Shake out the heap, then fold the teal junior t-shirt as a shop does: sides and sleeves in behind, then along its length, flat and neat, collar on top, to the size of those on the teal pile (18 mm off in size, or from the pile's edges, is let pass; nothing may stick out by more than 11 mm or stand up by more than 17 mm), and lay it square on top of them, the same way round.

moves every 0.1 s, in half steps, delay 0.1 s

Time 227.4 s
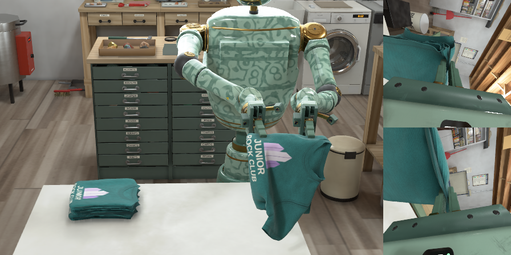C523 R552665615511518402502402483009e497639719 L588663616491518402498402482007e628671731

hold
hold
hold
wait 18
R500508508 L498508508
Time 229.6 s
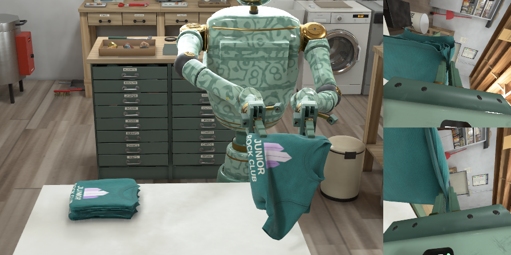C523 R552665615511518402502402483009e497639719 L588663616491518402498402482007e628671731

R498520514 L498518516
R497526520502500501500 L497524520
R498526522 L498524522500500500500
R498526524 L498528524502500501500
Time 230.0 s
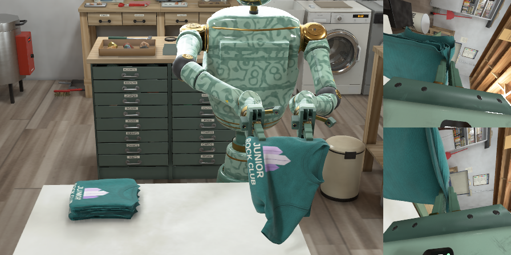C523 R552669619511519402502402482009e494641719 L587668619491518402498402482007e629676734

R498528524 L499526527
R499528527502500501500 L499528527
R498530531 L498530531502500501500
R500532533 L500530533
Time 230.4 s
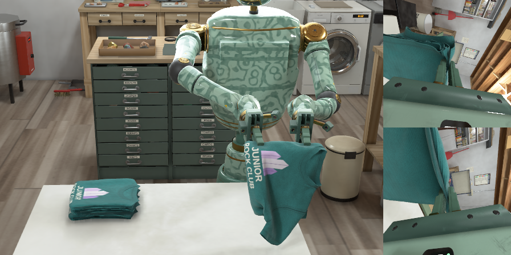C523 R552675623511519403502402481009e492644720 L587674624491519402499402481007e630680737

R499530535502500501500e486514505 L499528535
R499532537e486514505 L498530539501500498500
R500532541e484516506 L500532541502502499500
R501534544502500501500e483524508 L499534543
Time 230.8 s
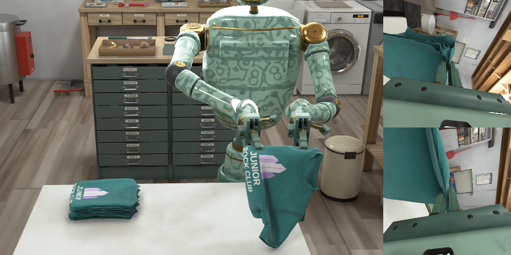C523 R552683632511521403502402479009e488649721 L587681633491521403498402479007e633688744

R499534545e483528510 L499534545502500501500
R498534547e485526511 L498534549
R499536551502500501500e485524511 L499536551502500501500
R499536553e487528511 L499536553502500499500
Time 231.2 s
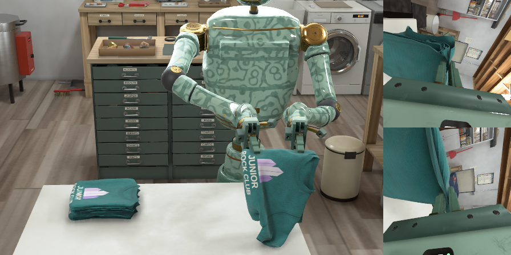C523 R552689641511522403503402478009e485653723 L587688642491522403498402478007e634693750

R501538554502500501500e486530513 L498538555
R500540558e488532513 L500538558502500501500
R498536555502502501500 L498536555502500501500
R501522535 L499522537
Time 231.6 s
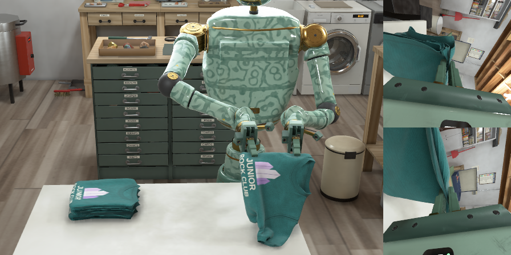C523 R552698653511524403503403477009e482659726 L587696653491524403498403476007e637699760

R501508513500500500500
hold
hold
hold
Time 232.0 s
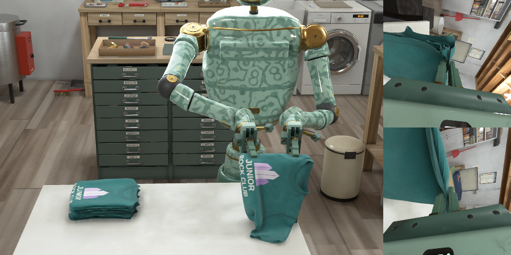C523 R552700655511524404503403476009e481662727 L587698656491524403498403476007e637701764

R500498500 L500498500
R499498496 L499500496 B498500500
R500498492 L500500492 B496501500
R500498492 L498498491 B494501500
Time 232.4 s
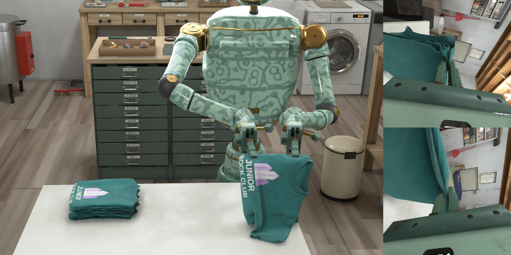C523 R551700655511524404503403476009e481662727 L587698656491524403498403476007e637701764

R499496489 L499498489 B493501500
R498498483 L498498485 B491501500
R497498479 L497498479 B490501500
R497498479 L500498477 B489501500
